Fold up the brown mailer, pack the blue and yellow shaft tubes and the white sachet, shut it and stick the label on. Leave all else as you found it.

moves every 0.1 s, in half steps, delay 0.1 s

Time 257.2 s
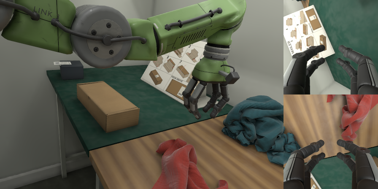C523 R554562371499600500404500473029t518477647i518523646m482523646r482477647e485514336 L468554499580559504440580506030t519524647i518479647m482478647r482522647e391512423

R520496489 Lt500497500i500500499m500501500r500499500
Lt500492498i500506498m500507498r500493498
Lt500501502i500491503m500491503r500509503
Lt500501501
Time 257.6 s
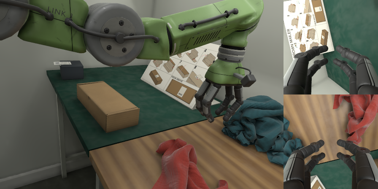C523 R559562369500600500403500474029t518477647i518523646m482523646r482477647e490512336 L469553500581558508443582494016t519518645i518486644m482486645r482513645e391512422

hold
R498500500
hold
hold
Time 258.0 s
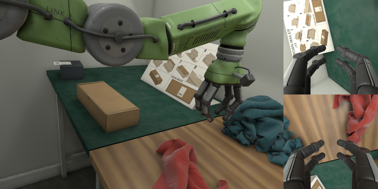C523 R558562369500600500403500474029t518477647i518523646m482523646r482477647e490512336 L469553500581557508443582494024t519520647i518480646m482480647r482520647e391512422

hold
B498502504
B492507517
B483515534
R490494500 L490496500 B474521550
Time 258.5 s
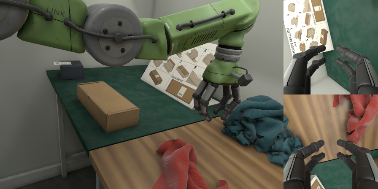C523 R557563372500600500404500473029t518477647i518523646m482523646r482477647e488512337 L465553501581558510443582493024t519520647i518480646m482480647r482520647e388512422

B468526561
B465528566
B466528566
B470524559
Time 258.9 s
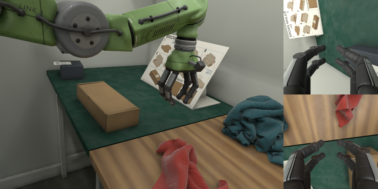C523 R531562394500600500410500457029t518477647i518523646m482523646r482477647e470512348 L419553506579557523445582484024t519520647i518480646m482480647r482520647e358512414

B476519547
B485512530
hold
hold
